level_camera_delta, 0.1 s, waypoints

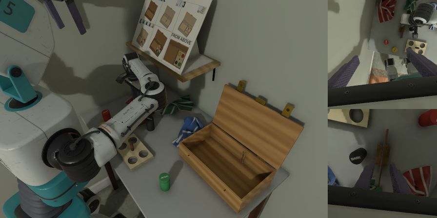R -167 703 879, 0 100 0, -63 0 78, 40. L -388 290 878, 10 98 14, 82 0 -57, 128. Base. Camera 818, -4 64 77, 100 5 0

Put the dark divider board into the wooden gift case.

R499526500500500500500 L500500500500500500500 B500500500
